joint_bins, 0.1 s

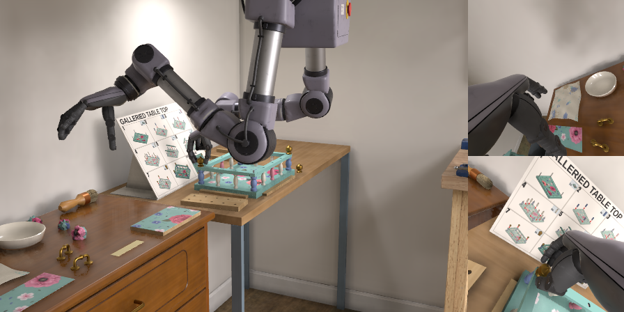R joints -7 18 94 7 -51 16, 443 -400 108, -1 -1 -100, 98 -20 -1, 28, tips 15 25 125, 22 68 125, 5 69 125, -11 41 66, -27 38 59. L joints 0 8 130 155 87 -164, 465 288 316, 12 33 -93, -88 -40 -26, 96, tips 15 12 123, 26 -105 124, 5 -106 125, -16 -106 122, -40 -102 103. Torso joints 667. Base. Camera -279 1528 604, 29 -93 -23, -96 -29 -1

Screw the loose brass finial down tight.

132 139 124 169 123 77 75 128 128 128 128 128 128 128 128 128 128 128 128 128 128 128 128 128 128 128 128 128 255 128 128 128 128 128 128 128 128 128 128 128 128 128 128 128 128 128 128 128
